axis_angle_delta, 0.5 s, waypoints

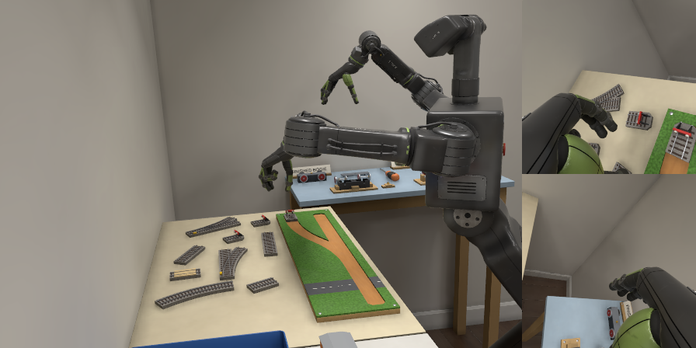R 449 -369 361, 0 0 -100, 100 0 0, 96, tips 15 -12 123, 21 106 124, 4 106 125, -13 107 122, -28 104 102. L 550 -8 142, 0 0 -100, -99 12 0, 45, tips 15 -17 125, 24 -77 126, 7 -77 125, -10 -40 66, -21 -39 60. Base. Camera -38 1367 572, 41 -88 -25, -91 -41 -7

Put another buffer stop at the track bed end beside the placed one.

right position: 0.2 -0.2 -0.2; rotation: 0.55 0.80 -0.22 0.1
left position: 6.6 -2.9 -7.2; rotation: 0.00 0.00 -1.00 31.4; gripper: 4.5; thumb: 0.0 0.0 0.0; index: 0.0 0.0 0.0; middle: 0.0 0.0 0.0; ring: 0.0 0.0 -0.1; little: 0.0 0.0 0.0
